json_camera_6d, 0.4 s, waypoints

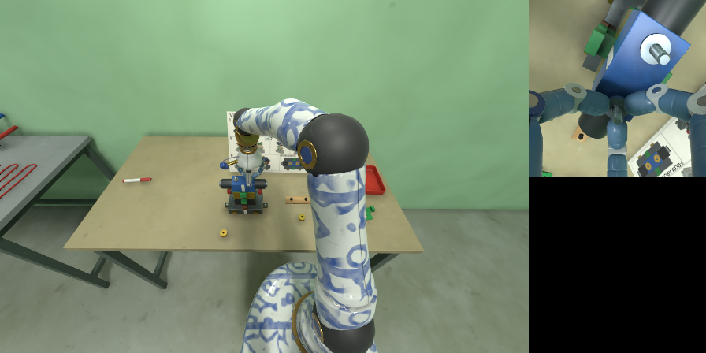R -55 9 729, -1 66 75, 1 -75 66, 16, tips 0 -17 132, 13 7 132, -14 7 132. Base. Head 0 48. Camera 732, 0 -67 -74
{"arm": {"position": [-0.055, 0.009, 0.729], "rotation": [-1.000, -0.017, 0.000, 0.013, -0.749, 0.662], "gripper": 0.016, "thumb": [0.000, -0.017, 0.132], "index": [0.013, 0.007, 0.132], "middle": [-0.014, 0.007, 0.132]}, "base": [0.000, 0.000, 0.000], "head": [0.001, 0.839]}

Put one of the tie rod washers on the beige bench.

{"arm": {"position": [-0.055, -0.011, 0.705], "rotation": [-1.000, -0.017, 0.000, 0.013, -0.749, 0.663], "gripper": 0.001, "thumb": [0.000, -0.010, 0.128], "index": [0.003, 0.001, 0.125], "middle": [-0.004, 0.002, 0.125]}, "base": [0.000, 0.000, 0.000], "head": [0.002, 0.839]}
